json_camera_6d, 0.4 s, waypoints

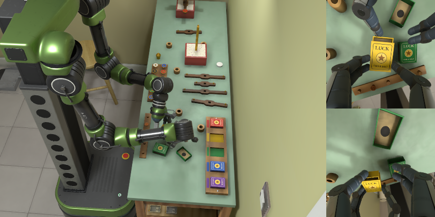R 49 144 1735, -32 45 83, -49 67 -56, 53, tips 0 -37 146, 12 34 147, -12 33 146. L 1 96 1769, 17 68 72, -49 69 -54, 43, tips 0 31 145, 12 -30 147, -12 -30 146. Base. Camera 2259, 0 -63 -77
{"right": {"position": [0.049, 0.144, 1.735], "rotation": [0.812, 0.584, -0.003, -0.487, 0.674, -0.556], "gripper": 0.053, "thumb": [0.000, -0.037, 0.146], "index": [0.012, 0.034, 0.147], "middle": [-0.012, 0.033, 0.146]}, "left": {"position": [0.001, 0.096, 1.769], "rotation": [0.857, 0.258, -0.446, -0.487, 0.688, -0.539], "gripper": 0.043, "thumb": [0.000, 0.031, 0.145], "index": [0.012, -0.030, 0.147], "middle": [-0.012, -0.030, 0.146]}, "base": [0.000, 0.000, 0.000]}

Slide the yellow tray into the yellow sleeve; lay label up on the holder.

{"right": {"position": [0.037, 0.141, 1.738], "rotation": [0.812, 0.583, 0.005, -0.481, 0.675, -0.559], "gripper": 0.052, "thumb": [0.000, -0.035, 0.146], "index": [0.012, 0.034, 0.147], "middle": [-0.012, 0.034, 0.146]}, "left": {"position": [0.002, 0.096, 1.768], "rotation": [0.857, 0.254, -0.448, -0.485, 0.688, -0.539], "gripper": 0.028, "thumb": [0.000, 0.022, 0.143], "index": [0.012, -0.022, 0.144], "middle": [-0.012, -0.021, 0.145]}, "base": [0.000, 0.000, 0.000]}
